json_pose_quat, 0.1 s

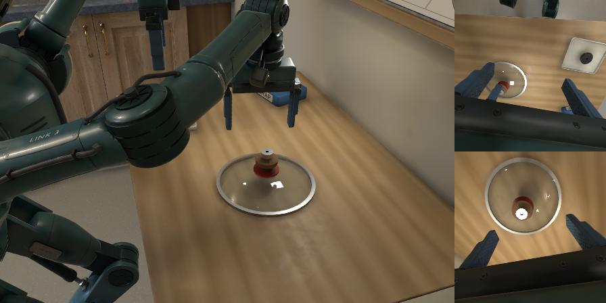R 531 -29 152, 0 3 -100, -100 4 0, 110. L 349 46 274, 0 0 -100, 0 100 0, 110. Base. Camera 394 -703 551, 9 82 -56, 99 -11 -1
{"right": {"position": [0.531, -0.029, 0.152], "rotation": [0.008, -0.693, 0.721, 0.010], "gripper": 0.110}, "left": {"position": [0.349, 0.046, 0.274], "rotation": [0.000, 0.000, 1.000, 0.000], "gripper": 0.110}, "base": [0.000, 0.000, 0.000]}

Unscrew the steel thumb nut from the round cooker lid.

{"right": {"position": [0.532, -0.031, 0.153], "rotation": [0.003, -0.686, 0.728, 0.003]}}
